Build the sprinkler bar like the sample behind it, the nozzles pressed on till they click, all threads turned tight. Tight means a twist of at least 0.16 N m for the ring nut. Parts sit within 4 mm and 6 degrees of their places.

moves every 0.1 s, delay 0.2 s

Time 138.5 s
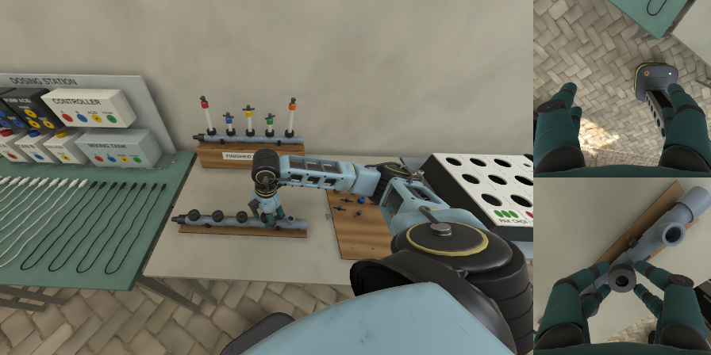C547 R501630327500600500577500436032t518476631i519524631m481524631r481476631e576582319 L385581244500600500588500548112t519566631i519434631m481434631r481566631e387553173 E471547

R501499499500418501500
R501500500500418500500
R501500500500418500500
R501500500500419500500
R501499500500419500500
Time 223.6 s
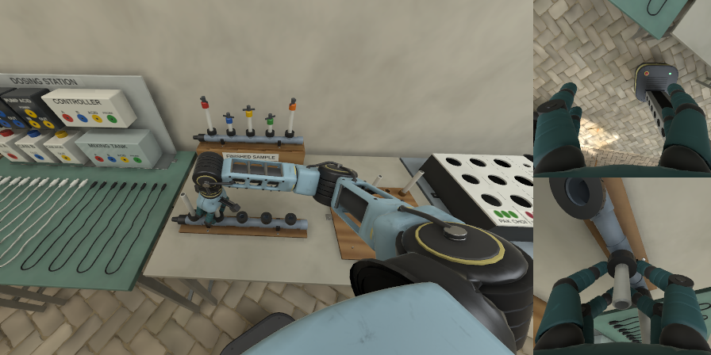C547 R457630331481598509456500410030t518477631i519523631m481507627r481492627e543586323 L385581244500600500587500548112t519566631i519434631m481434631r481566631e387553172 E471547

R501499500500502500500i500484495m500499499r500501500
R501499500500506500500t500511497m500498499
R502499501500511500500i499483495r500502500
hold
Rt501511497i499484495m500499500
hold
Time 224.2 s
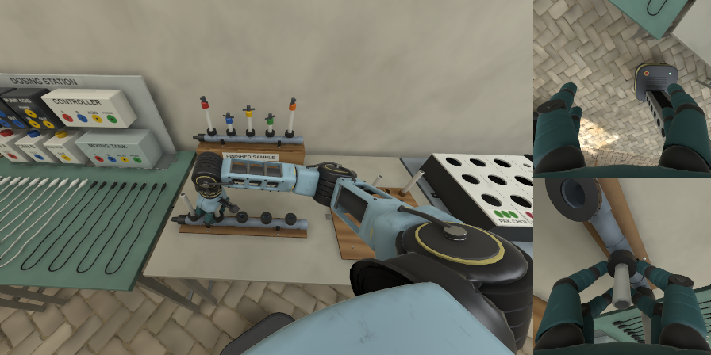C547 R457630331482598510452500412030t518477631i519523631m481507626r481492627e543586323 L385581244500600500588500548112t519566631i519434631m481434631r481566631e387553172 E471547

Rt501510497i499485495r500500499
Ri499485496m500500501r500499500
Ri499486496
Rt501507498i499489497m500501500
Rt500503499i500496499m500500499
Rt500499500i500501500m500501499r500499500
Rt500497500i500503500m500503500r500497500
R501500499500501500500t500495500i500505500m500505501r500495501
Rt501490500i500510500m500518503r500483503
Rt501494500i500506500m500519503r500482503
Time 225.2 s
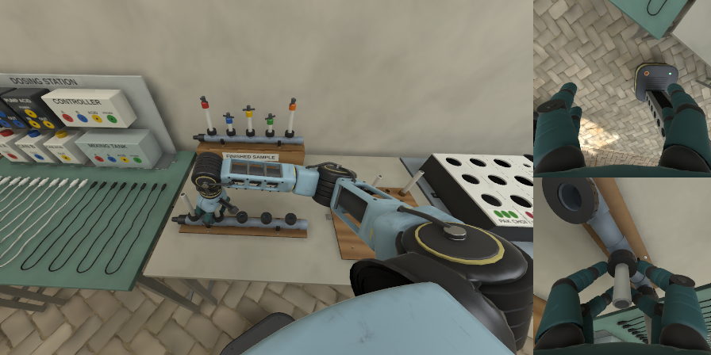C547 R457630331483598511447500415035t518475631i519526631m481508627r481491627e543586323 L385581244500600500587500548112t519566631i519434631m481434631r481566631e387553172 E471547

Rt501498500i500502500m500516503r500484503
Rt500501500m500509501
Rm500505501r500495501
hold
hold
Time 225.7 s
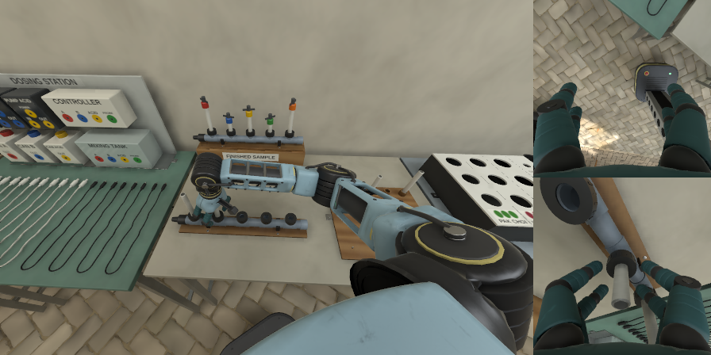C547 R457630331483598511447500415048t519468631i519532631m481527630r481472631e543586322 L385581244500600500588500548112t519566631i519434631m481434631r481566631e387553172 E471547

R501493500m500501500r500499500
R501484500m500501500
R501472500
R504461500
R513450502500499500500
